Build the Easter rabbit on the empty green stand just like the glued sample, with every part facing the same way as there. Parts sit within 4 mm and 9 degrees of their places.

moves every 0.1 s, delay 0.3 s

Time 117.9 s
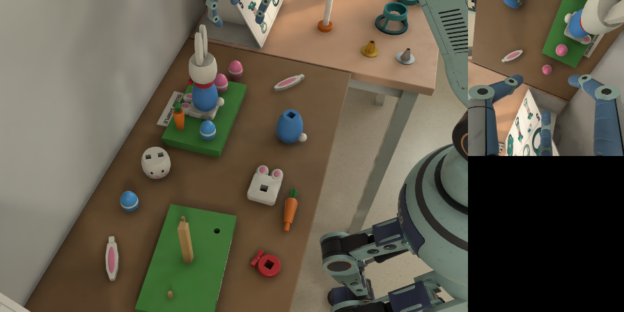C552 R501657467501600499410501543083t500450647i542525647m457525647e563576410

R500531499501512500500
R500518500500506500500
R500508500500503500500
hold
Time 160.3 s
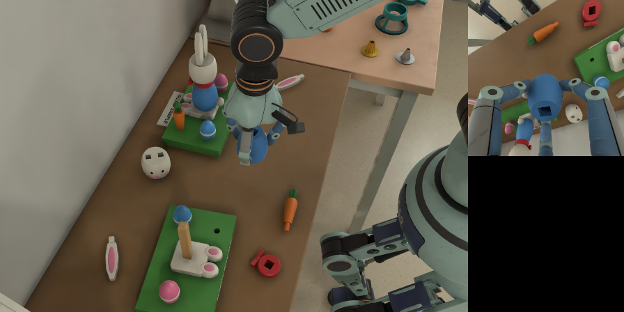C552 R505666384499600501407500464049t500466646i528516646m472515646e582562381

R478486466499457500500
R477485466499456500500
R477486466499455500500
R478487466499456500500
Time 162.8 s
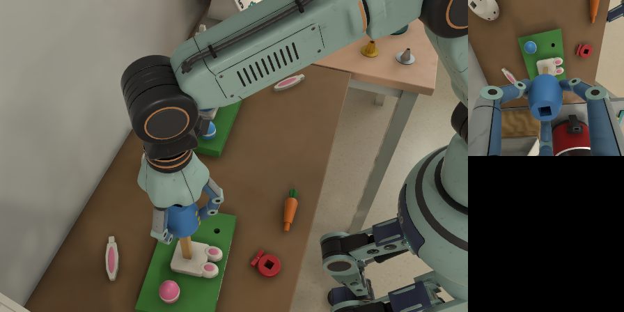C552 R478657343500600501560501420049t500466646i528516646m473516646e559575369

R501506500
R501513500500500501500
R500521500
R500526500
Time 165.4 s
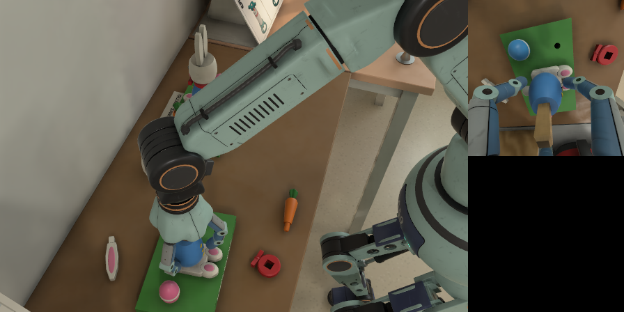C552 R479681342499600501560501420074t500453647i538522647m462522647e552580367

R542512499499526500500
R544519500500531499500
R544520500500531499500
R539519499500527499500
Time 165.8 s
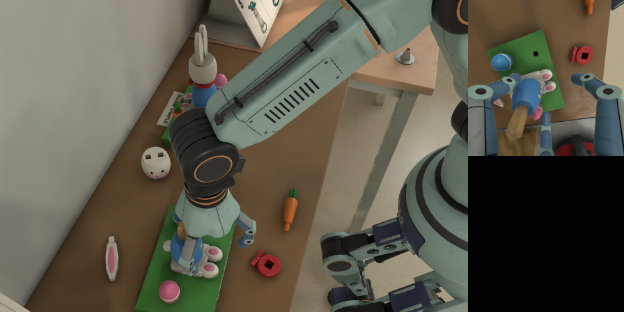C552 R491679342498600500546501411091t500447647i546527647m454527647e561573368

R534517500500523499500
R524511500499515499500
R515507500499508500500
R507503500500503500500
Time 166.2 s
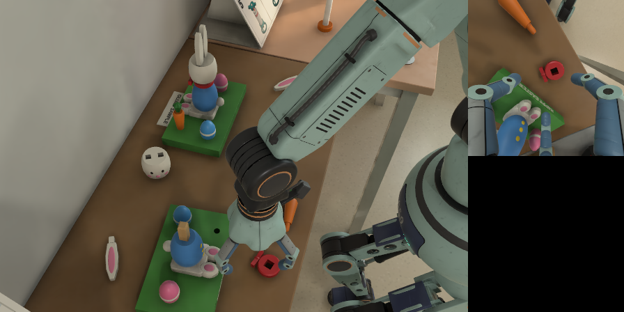C552 R509687342499600501504501400091t500447647i546527647m454527647e569569370

hold
hold
R499506500500500499500t500506500i495498500m505497500
R498513499t500512500i490494500m510494500
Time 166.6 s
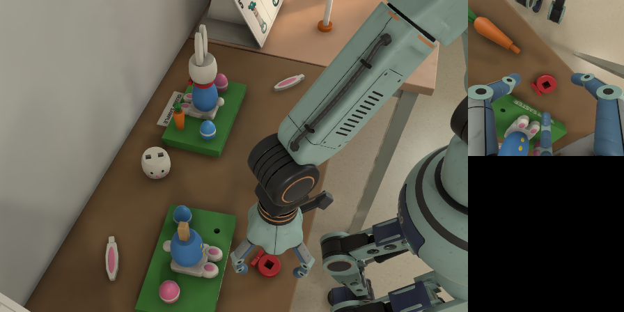C552 R514690342499600500493500400091t500447647i546527647m454527647e571567370

R498517499t500512500i490494500m510494500
R499518499501500499500t500512500i490494500m510494500
R500514500t500512500i489494500m511494500
R500509500t500513500i489494500m511494500
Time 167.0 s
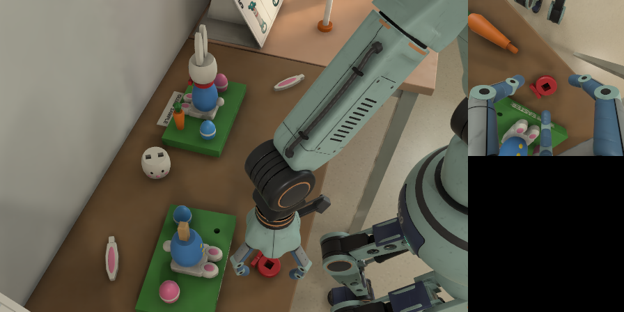C552 R514694341500600500493500400076t500455647i540523647m460523647e569568369

Rt500513500i489494500m511494500
Rt500506500i490494500m511494500
Rt500505500i495497500m505497500
R501502500500500500500t500503499i497498499m503498499
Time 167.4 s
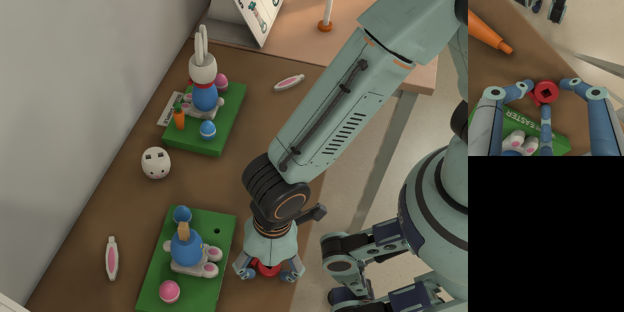C552 R513699341501600501493501400047t500471647i528516647m471517647e565571367

Rt500508497i492496496m508496496
Rt500511495i487493494m513493494
R500500500t500512495i485491493m515492493
R500493501
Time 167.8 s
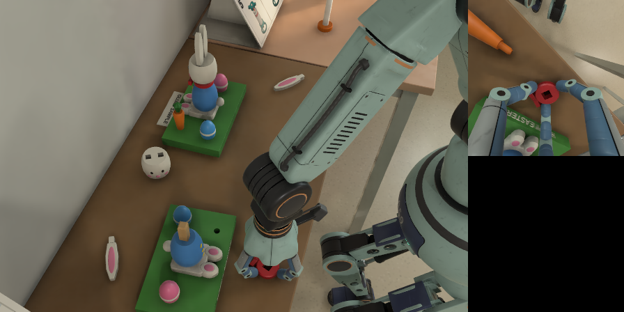C552 R514699341500600500493500400038t500475647i524514647m475514647e565571367

R499485501500502500500
R496476500500517500500
R491470500500533500500
R486469501500542500500
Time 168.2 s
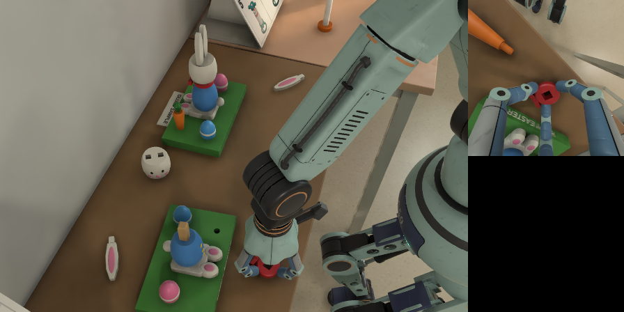C552 R514697342500600501493501400036t500477646i523513647m476514646e566570368

R482470501500545500500
R479471501500546500500
R478472501501547500500
R477472501501547500500
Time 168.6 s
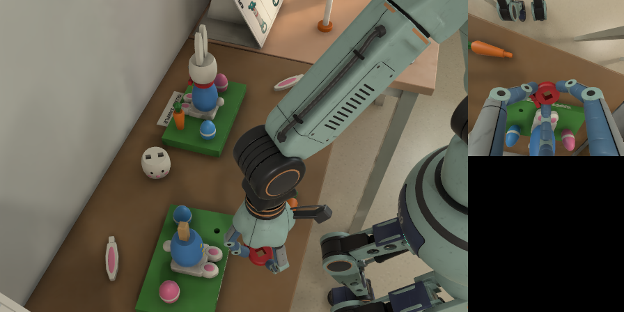C552 R509684342500600500445500416036t500477646i523513647m476514646e571567370

R477473501500546500500
R477473501500546500500
R476473501500547501500
R476474501500546501500
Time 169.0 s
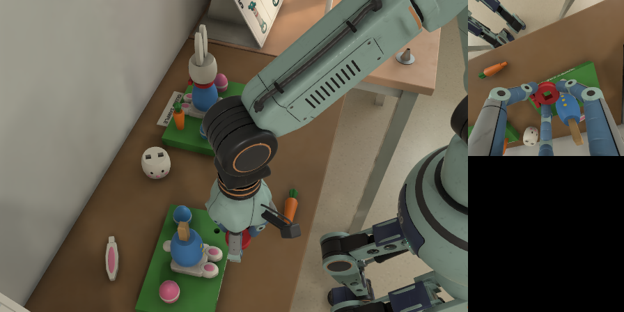C552 R499671342500600500404500471036t500477646i523513647m476514646e571567371

R475474501500547500500
R473475501500547500500
R473480501500546500500i485493494m514492495
R480496501501542501500
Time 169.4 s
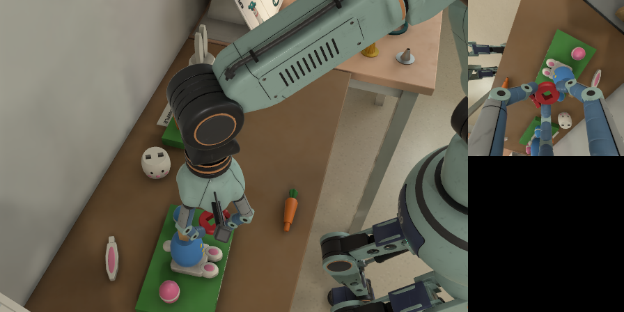C552 R489660343500600500408500540036t500477646i523513647m476514646e568569371

R488512501501536501500
R495517500500524501500
R499514500500513500500
R500508500500506500500
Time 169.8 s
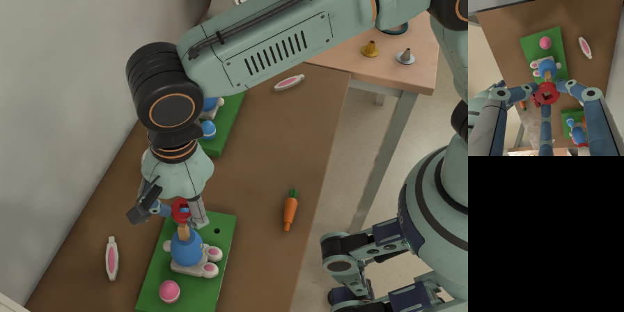C552 R479655343500600500452499588036t500477646i523514647m476514646e561573369

hold
R500500500
hold
hold
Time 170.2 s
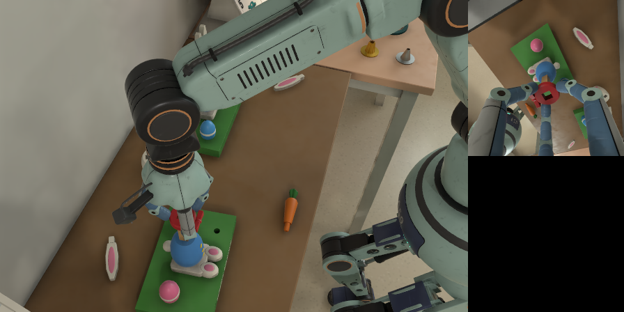C552 R479660343500600500469500595036t500477646i523514647m476514647e559574369

R500502498500497501500
R500503497499494502500
R500504497499495501500
R500505499
R500506500
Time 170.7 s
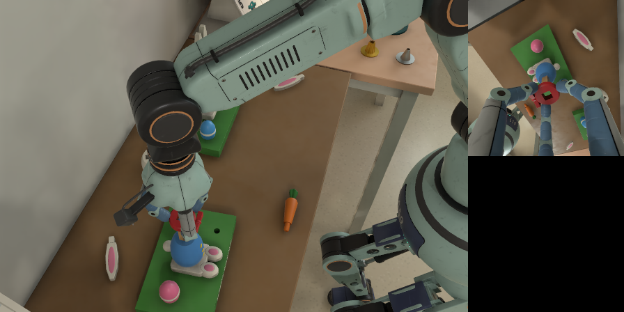C552 R479660343498600500466499594036t500477646i523514647m476514647e559574369

R500506500
R500506500
R500506500
R500506500
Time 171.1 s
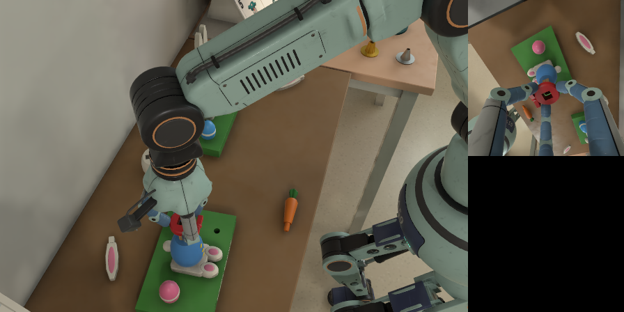C552 R479662342498600499463500593036t500477646i523514647m476514647e559574369

R500506500
R500506500
R500505500
R500505500
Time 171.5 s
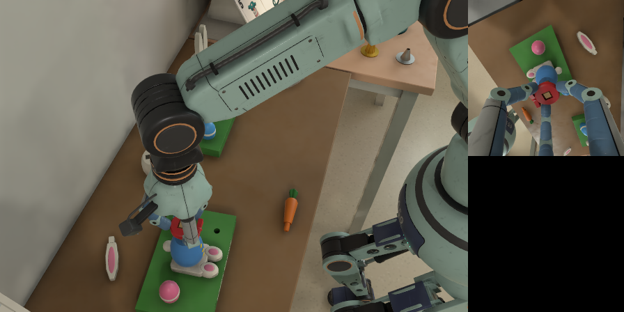C552 R479665342498600499463500593036t500477646i523514647m476514647e558575369

R500505500
R500506500
R500506500
R500506500
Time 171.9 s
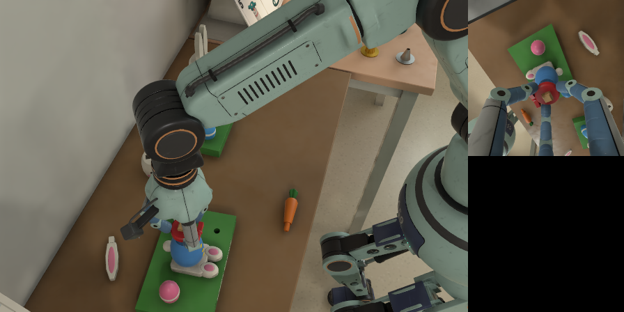C552 R479667342498600499463500593036t500477646i523514647m476514647e558575368

R500505500
R500506500
R500506500
R500504500
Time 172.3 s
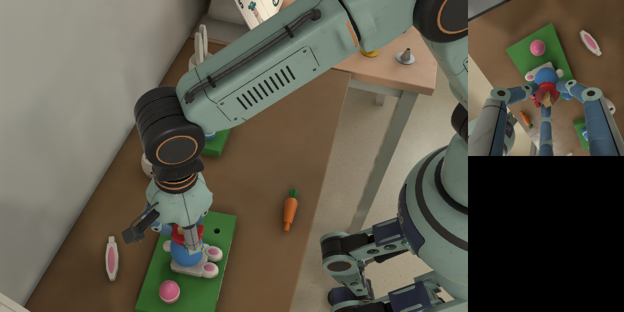C552 R478670342498600499463500593036t500477646i523514647m476514647e557576368

Rt500510496i485491493m515492493
hold
hold
R500499500t500507497i490495496m510495496
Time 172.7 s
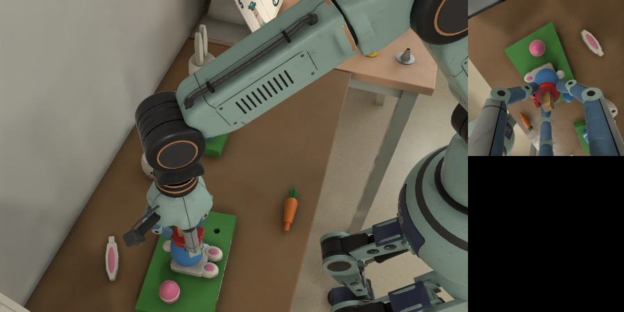C552 R478672342498600499463500593036t500477646i523514647m476514647e556576368

R500498500t500502499i497499499m502499499
Rt500499500i501501500m499501500
R500498500t500497500i503502500m497502500
R500494501t500492500i505503500m495503500
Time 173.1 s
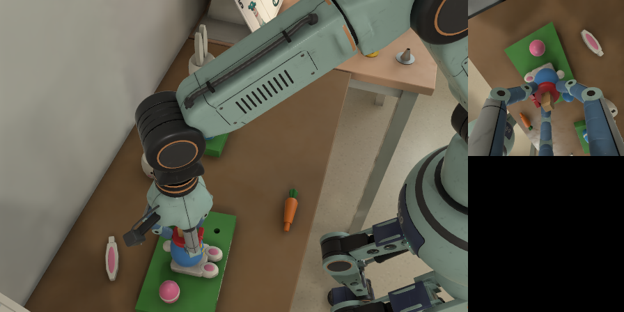C552 R478671342498600499463500593036t500476646i523514647m476514646e556576368

R501489505t500479500i516509500m484509500
R504485519500497500500t500470500i524514500m476514500
R507485534500494500500t500473500i523513500m478513500
R508490545500492500500
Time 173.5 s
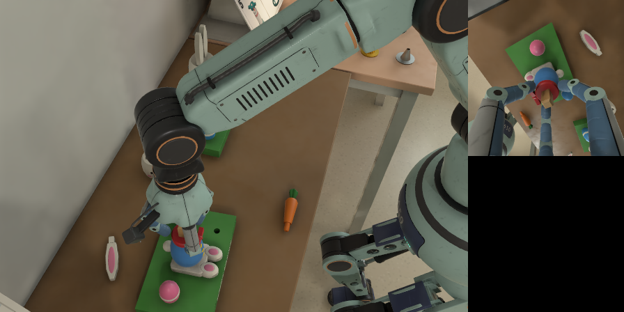C552 R479669343498600499463500593047t500470646i528516647m471517646e557576368

R507496549501490500500
R502499550501489499500m498501500
R495500550501489499500
R483500547501489500500
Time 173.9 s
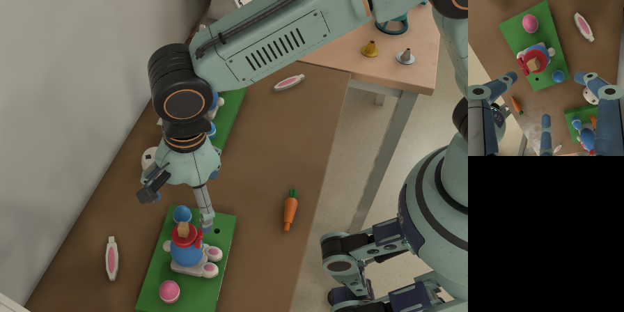C552 R481664358498600499454500589104t500440647i552530647m448530647e562572373

R474500544501489500500
R467502538501490499500
R462505534501490500500
R463515529501489500500
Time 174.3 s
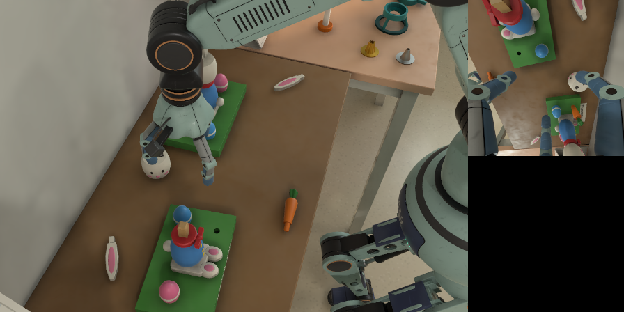C552 R477664379498600499440500580106t500439647i553531647m447531647e561572380

R468525524501489500500
R481533514501490500500
R492535506500492501500
R499527501500495501500
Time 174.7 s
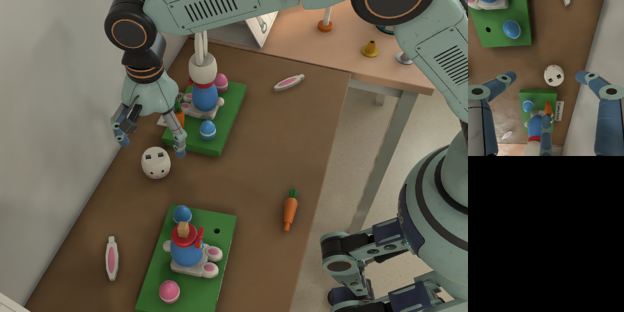C552 R462669394500600500428500569106t500439647i553531647m447531647e548582385

R500517500
R500508499
R500503499500499500500
hold
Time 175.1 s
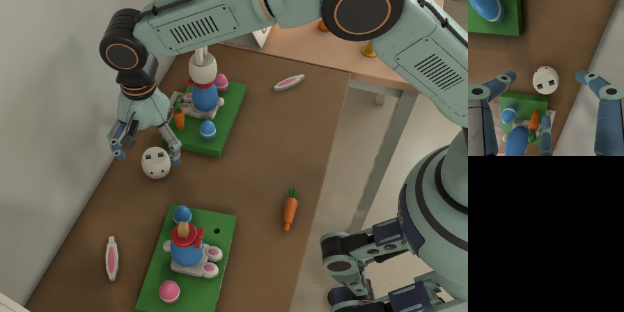C552 R459681396500600500421500561106t500439647i553531647m447531647e540590387

hold
R501508501t500508500i496497500m505497500
R501517501t500514500i491494500m510494500
R501523501t500512500i491494500m510494500
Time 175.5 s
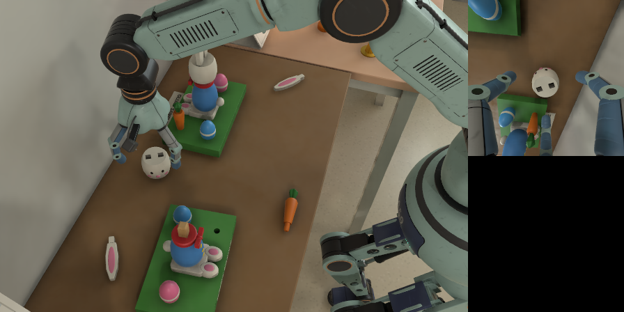C552 R458683396500600500420500560106t500439647i553531647m447531647e540591387

R500524500500500501500t500506500i490495500m510494500
R500518500t500502500i490495500m510494500
R500511500t500502500i490494500m510494500
R500505500t500511500i490494500m510494500
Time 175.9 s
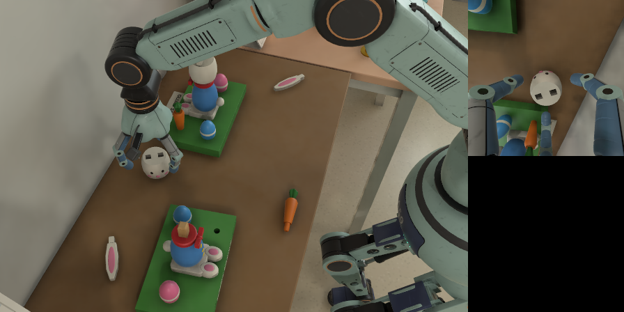C552 R459690396500600500420500561084t500452647i545525647m456525647e538593387

Rt500512500i489494500m510494500
Rt500512500i495497500m505497500
Rt500506500m505497500
Rt500504499i493496498m507496498
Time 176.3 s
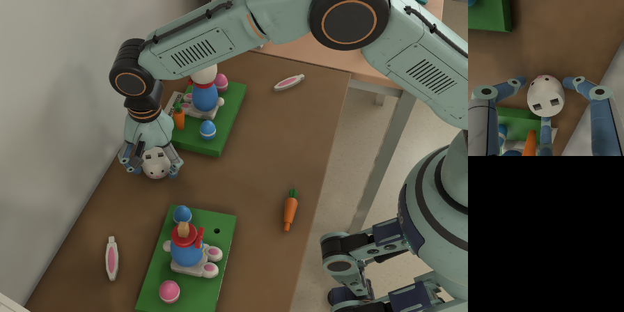C552 R459695396499600500420499560061t500459647i533519647m468519647e537594387

Rt500512496i482489493m517490493
R500499500t500521492i472484487m526484487
R500492500t500523492i471484486m528484486
R501484498500498500500t500522492
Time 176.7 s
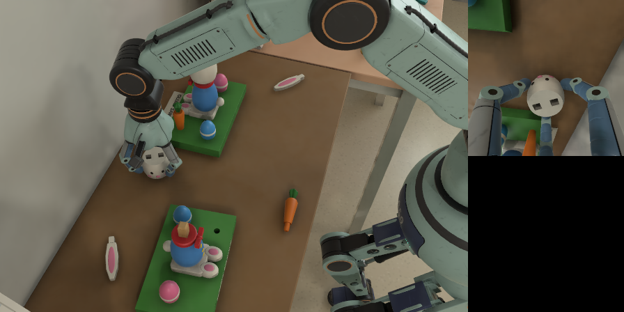C552 R459695396499600500420499560053t500464647i530517647m471517647e537594387

R503473490500492500500
R507464481500485500500
R510461472500481500500
R513464465500478499500
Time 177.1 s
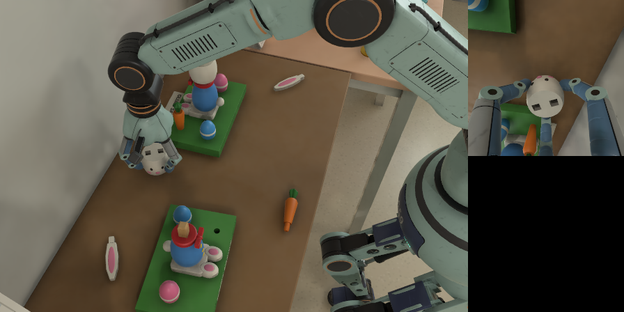C552 R459690396499600500419499558051t500465647i528517647m472517646e538593387

R514466462500478499500
R514468462500478500500
R515468461500477500500
R515468460500478499500
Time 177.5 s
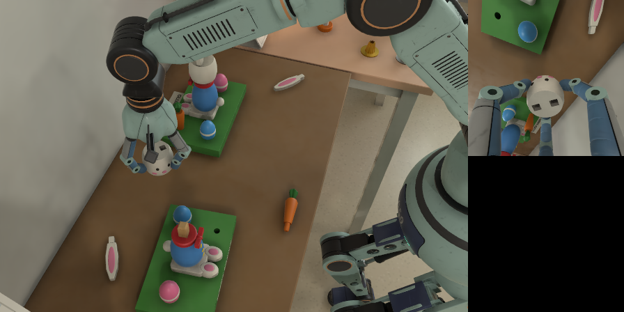C552 R464674383499600500405499532051t500465646i528517647m472517646e546584382

R514469460500478499500
R515470459500478500500
R516472458500478500500
R515477459500478499500
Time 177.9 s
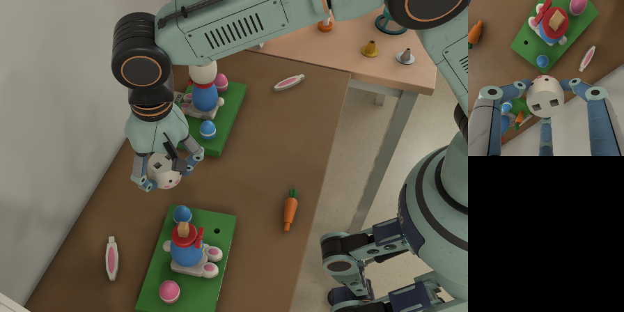C552 R470660366499600501400499499051t500465646i528517647m472517646e554577376

R512493466499480499500
R509508475499483499500
R505515487500489500500
R502514496500494500500
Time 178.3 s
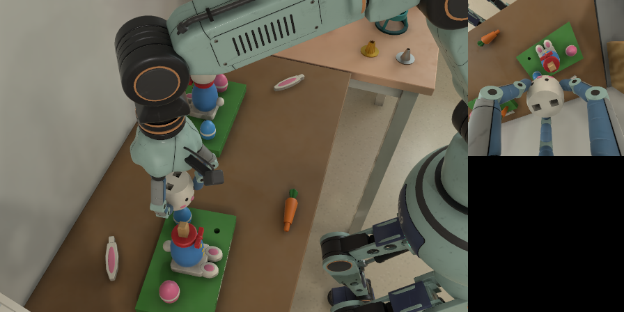C552 R477649348499600501406499466051t500465646i528517647m472517646e560574371

R500507500
hold
R500500500
hold
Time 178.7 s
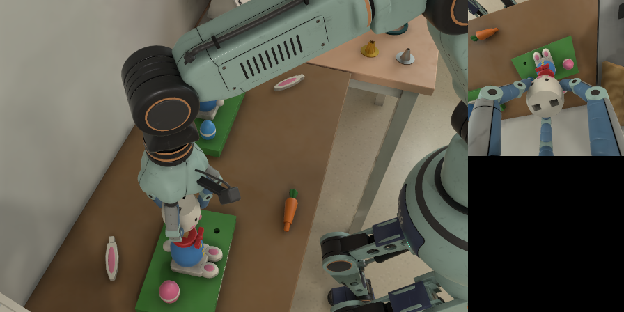C552 R478655343499600501412500453051t500465646i528517647m472517646e560574369

hold
R499502500499499500500
R499504500499498499500
R499506500500498499500
R499506500500498500500
R500505500
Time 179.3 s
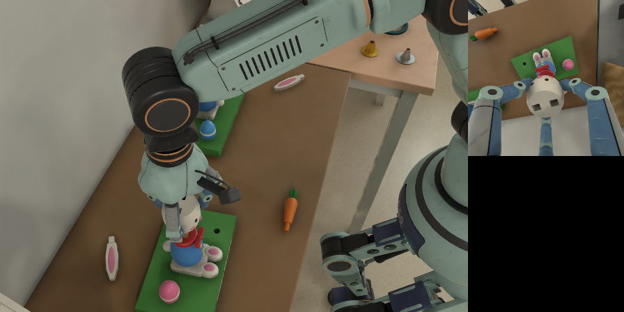C552 R478655343499600500412499453051t500465646i528517647m472517646e560574369

R500505500
R500505500
R500505500
R500505500
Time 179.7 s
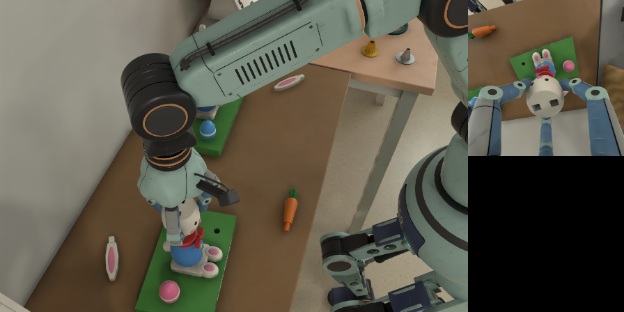C552 R478658343500600499413500450051t500465646i528517647m472517646e559575369

R500506500
R500505500
R500505500
R500505500
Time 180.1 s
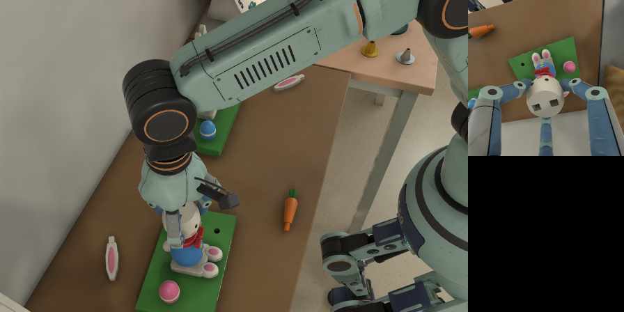C552 R478660343500600499413500450051t500465646i528517647m472517646e558575369

R500505500i472485486m527483486
R500505500
R500505500
R500505500
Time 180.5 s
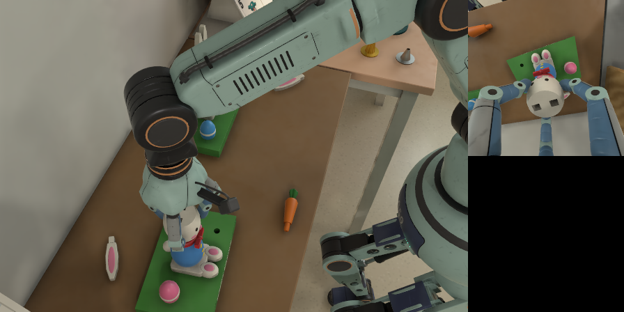C552 R478663343500600499413500450051t500465646i528517647m472517646e558576369

hold
hold
R500500500t500516495i480489492m520488492
R500499500t500505499i494497499m506496499
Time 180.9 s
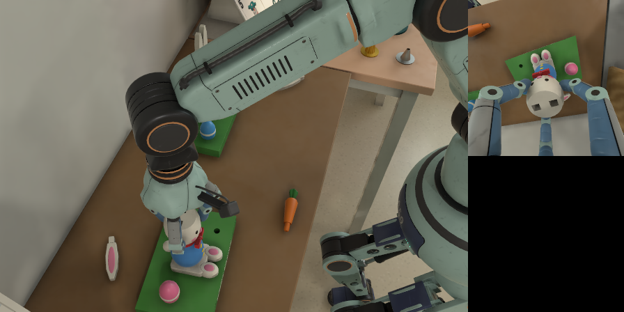C552 R478665343500600499413500450051t500465646i528517646m472516646e557576368

Rt500499500i501501500m499501500
R500498500t500497500i503502500m497501500
R500493500500500501500t500495500i505503500m495503500
R502487501499501502500t500489500i510505500m490506500
R509477506495507503500t500493500i508504500m492505500
R517471511491514502500t500497500m495503500
R526476517489520499500
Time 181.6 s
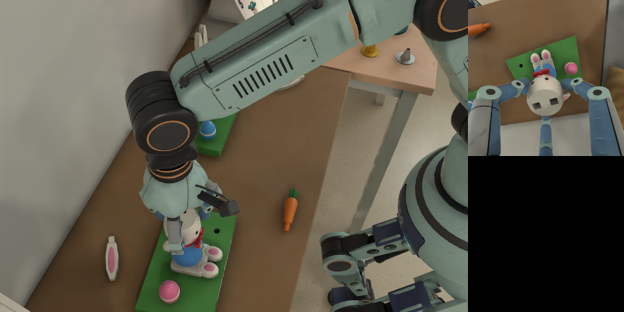C552 R478663343499600499413499450058t500461647i531519647m468518647e558575369

R532486521488525496500
R534494523488527494500
R535497523488527493500
R535499522488527493500
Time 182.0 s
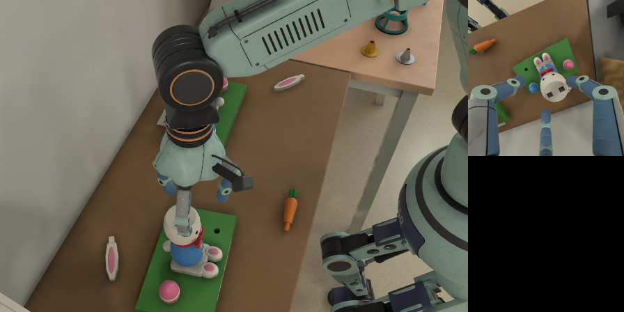C552 R485653347496599489406492468074t500455647i539523647m461523647e569568374

R534500521489528493500
R532501521490528493500
R531503520490528492500
R530506519491527492500
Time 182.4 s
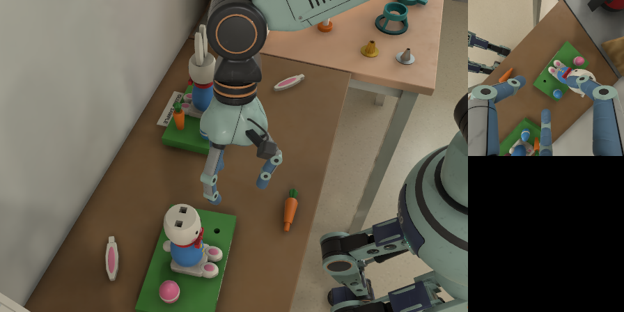C552 R500651356496596472400499509074t500455647i539523647m461523647e584562380

R528509518491527492500
R526513516491527492500
R524518514491527490500
R519523512491526488500
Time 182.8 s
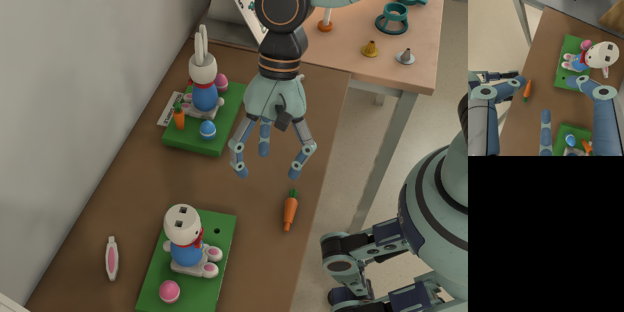C552 R513653365491591460414513549074t500455647i539523647m461523647e597559380

R513526509490525487500
R509530506489524486500
R505532504489523485500
R503534503489523484500
